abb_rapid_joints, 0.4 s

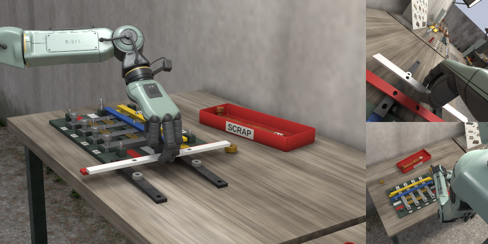R joints 29 11 81 -36 -78 71, 486 -355 36, 0 -2 -100, -12 -99 2, 14, tips 20 39 148, 30 72 149, 8 72 149, -13 49 73. Torso joints 827. Base. Camera -262 -1365 501, 59 75 -30, 78 -62 1
MoveAbsJ [29.3,11.5,80.6,-35.9,-78.0,70.7], vmax, fine, tool0;
g_MoveTo 14.2;
Set_thumb [19.9,39.0,148.1];
Set_index [29.9,72.4,149.3];
Set_middle [7.9,72.2,149.4];
Set_ring [-13.2,48.7,73.2];
Set_torso [826.9];
Set_base [0.0,0.0,0.0];

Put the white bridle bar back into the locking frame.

MoveAbsJ [27.1,6.9,94.2,-31.8,-80.0,57.8], vmax, fine, tool0;
g_MoveTo 0.0;
Set_thumb [22.8,64.5,138.1];
Set_index [28.2,59.5,144.5];
Set_middle [7.2,59.5,143.6];
Set_ring [-13.3,50.5,68.2];
Set_base [-0.1,0.0,0.0];
